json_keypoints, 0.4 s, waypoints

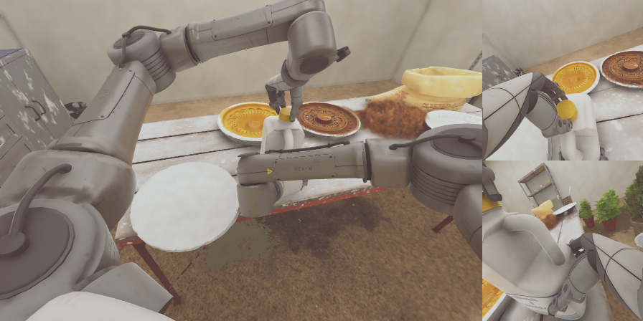R 601 174 93, 73 46 -50, 53 -85 -2, 104, tips 8 -13 132, 25 112 134, 7 111 135, -11 110 132. L 644 208 270, 19 -13 -97, -52 -85 1, 39, tips 14 -23 134, 26 -79 136, 7 -79 135, -11 -47 60. Camera 126 46 560, 63 39 -67, 52 -85 0
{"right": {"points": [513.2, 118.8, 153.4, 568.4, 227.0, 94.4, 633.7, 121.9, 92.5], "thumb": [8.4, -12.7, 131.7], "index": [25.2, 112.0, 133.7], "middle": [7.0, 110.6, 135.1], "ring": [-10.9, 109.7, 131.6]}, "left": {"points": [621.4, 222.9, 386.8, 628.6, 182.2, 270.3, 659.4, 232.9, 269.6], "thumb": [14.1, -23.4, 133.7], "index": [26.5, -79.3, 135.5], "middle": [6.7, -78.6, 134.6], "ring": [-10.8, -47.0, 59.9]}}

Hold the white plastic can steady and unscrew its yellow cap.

{"right": {"points": [513.1, 119.3, 153.5, 571.3, 222.3, 93.6, 630.9, 126.4, 93.1], "thumb": [1.4, 14.2, 132.7], "index": [24.6, 86.0, 137.7], "middle": [6.0, 86.6, 135.1], "ring": [-10.7, 101.2, 132.6]}, "left": {"points": [619.9, 198.8, 386.6, 650.8, 183.7, 269.6, 639.4, 225.9, 269.3], "thumb": [16.7, -53.7, 124.8], "index": [23.6, -61.0, 130.9], "middle": [6.7, -64.7, 131.0], "ring": [-10.8, -46.9, 60.5]}}
